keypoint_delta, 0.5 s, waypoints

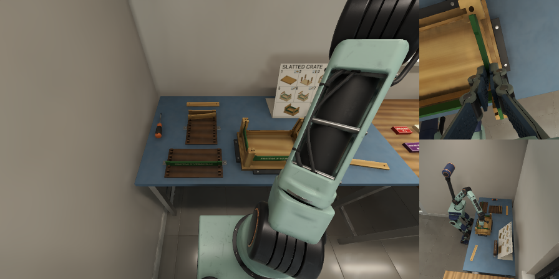R 456 528 457, 1 100 0, 100 -1 0, 5. Base. Head 0 53. Camera 688, 0 79 61, 100 0 0

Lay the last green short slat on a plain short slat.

R500547501505500498496500498 B500500500
